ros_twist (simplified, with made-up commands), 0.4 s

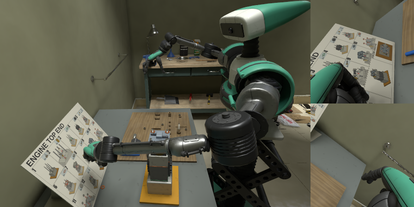R 507 -245 321, 0 1 -100, 98 17 1, 96, tips 15 -13 123, 23 104 125, 6 106 125, -10 40 66, -22 39 59. L 590 371 136, 28 -5 -96, -68 70 -23, 0, tips 22 -44 80, 17 -48 125, 6 -44 74, -10 -40 66, -22 -39 60. Base. Camera 241 828 646, 22 -87 -44, -97 -22 -4

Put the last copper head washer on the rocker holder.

right_twist: {linear: {x: 0.000, y: 0.000, z: 0.000}, angular: {x: 0.00, y: 0.00, z: 0.00}}
right_gripper: {position: 0.096}
right_thumb: {thumb_x: 0.000, thumb_y: 0.000, thumb_z: 0.000}
right_index: {index_x: 0.000, index_y: 0.000, index_z: 0.000}
right_middle: {middle_x: 0.000, middle_y: 0.000, middle_z: 0.000}
right_ring: {ring_x: 0.000, ring_y: 0.000, ring_z: 0.000}
right_little: {little_x: 0.000, little_y: 0.000, little_z: 0.000}
left_twist: {linear: {x: -0.011, y: 0.003, z: -0.149}, angular: {x: 0.00, y: 0.00, z: 0.02}}
left_gripper: {position: 0.000}
left_thumb: {thumb_x: 0.000, thumb_y: 0.000, thumb_z: 0.000}
left_index: {index_x: 0.000, index_y: 0.000, index_z: 0.000}
left_middle: {middle_x: 0.000, middle_y: 0.000, middle_z: 0.000}
left_ring: {ring_x: 0.000, ring_y: 0.000, ring_z: 0.000}
left_little: {little_x: 0.000, little_y: 0.000, little_z: 0.000}
cmd_vel: {linear: {x: 0.000, y: 0.000}, angular: {z: 0.000}}
